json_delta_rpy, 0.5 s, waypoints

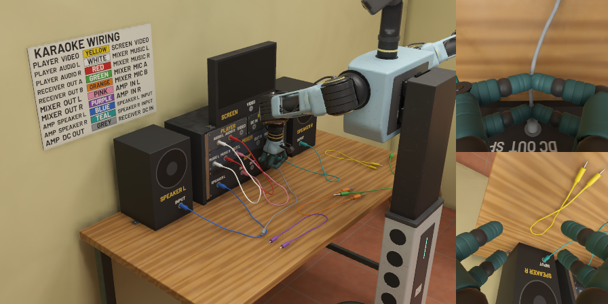R 287 -487 193, 27 15 -95, -50 87 0, 57, tips 19 -37 119, 19 37 119, -19 37 119, -19 -37 119. L 487 -19 42, 5 -1 -100, 3 100 -1, 0, tips 19 5 109, 19 -6 109, -19 -7 108, -19 7 108. Base. Camera -710 1559 1015, 61 -67 -41, -74 -67 -1

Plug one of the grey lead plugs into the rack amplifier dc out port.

{"right": {"position": {"x": 4.1, "y": -0.3, "z": -1.4}, "rotation": {"roll": 0.0, "pitch": 0.2, "yaw": 0.0}, "thumb": {"thumb_x": 0.0, "thumb_y": -0.2, "thumb_z": 0.1}, "index": {"index_x": 0.0, "index_y": -0.2, "index_z": -0.4}, "middle": {"middle_x": 0.0, "middle_y": 0.0, "middle_z": 0.1}, "ring": {"ring_x": 0.0, "ring_y": -0.2, "ring_z": 0.0}}, "left": {"position": {"x": 0.3, "y": 1.4, "z": -0.6}, "rotation": {"roll": 0.0, "pitch": 0.0, "yaw": 0.1}, "thumb": {"thumb_x": 0.0, "thumb_y": -12.9, "thumb_z": -11.9}, "index": {"index_x": 0.0, "index_y": 17.8, "index_z": -16.9}, "middle": {"middle_x": 0.0, "middle_y": 15.9, "middle_z": -15.0}, "ring": {"ring_x": 0.0, "ring_y": -16.0, "ring_z": -16.0}}, "base": {"forward": 0.4, "left": 0.0, "turn_left": 0.0}}
